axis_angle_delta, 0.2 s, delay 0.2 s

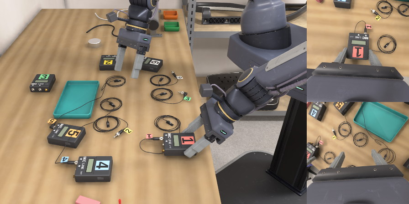R 487 -321 99, 43 15 -89, 0 -99 -17, 84. L 500 -24 26, 52 -39 -76, -60 -80 0, 64. Camera 943 402 586, -50 -64 -58, -79 61 0

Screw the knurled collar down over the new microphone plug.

right position: -0.2 -2.4 -0.3; rotation: -0.08 -0.09 -0.99 16.2
left position: 0.0 0.0 -0.7; rotation: 0.21 0.84 -0.50 0.2; gripper: 5.4
